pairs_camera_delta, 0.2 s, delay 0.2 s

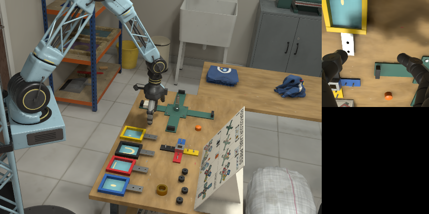R -41 33 1903, -7 85 53, 18 -51 84, 95, tips 0 -65 176, 30 123 159, 0 53 178, -30 124 157. Base. Camera 1117, 7 -85 -52

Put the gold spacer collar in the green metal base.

position x=+14 y=+65 z=-102 rotation rx=-0.9 ry=+1.1 rz=+0.8 grip=-21 thumb thumb_x=+0 thumb_y=+14 thumb_z=+0 index index_x=+0 index_y=+3 index_z=-2 middle middle_x=+0 middle_y=-8 middle_z=+0 ring ring_x=+0 ring_y=+0 ring_z=+0 | base forward=+0 left=+0 turn_left=+0.0
